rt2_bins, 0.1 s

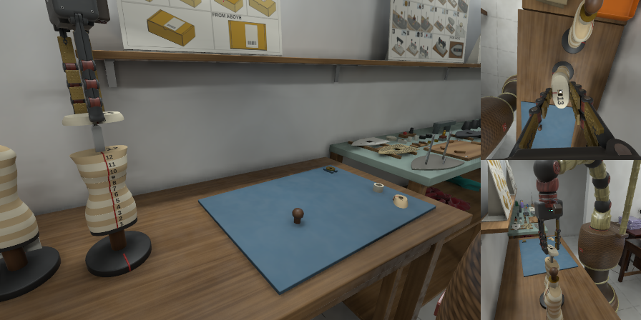R 621 431 296, -4 0 -100, 100 7 -4, 40. Camera 148 473 355, 76 -55 -34, -58 -81 1

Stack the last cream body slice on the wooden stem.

0 128 128 124 128 128 128 180
